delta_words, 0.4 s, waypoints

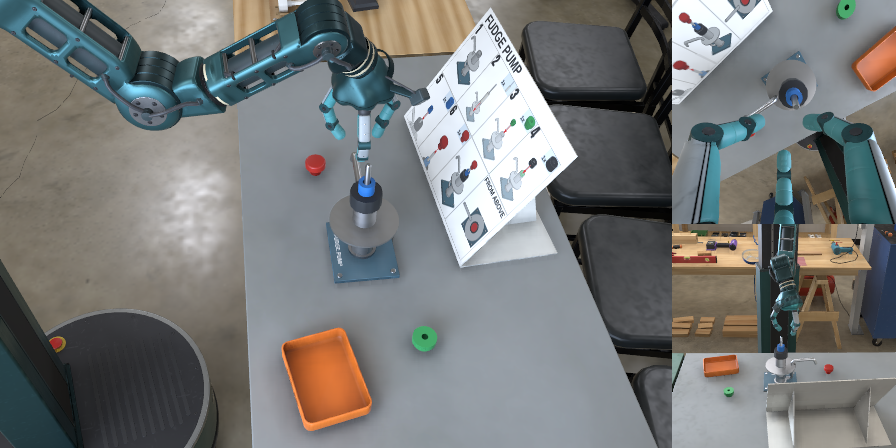R 53 755 809, 1 100 0, -83 1 -55, 52, tips 0 -34 152, 30 17 152, -29 17 152. Base. Camera 1817, 2 77 64, 100 -2 0

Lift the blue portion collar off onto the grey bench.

R right 12 down 44 near 28 cw 2 close 1t500500500i499500500m500500500 B500500500
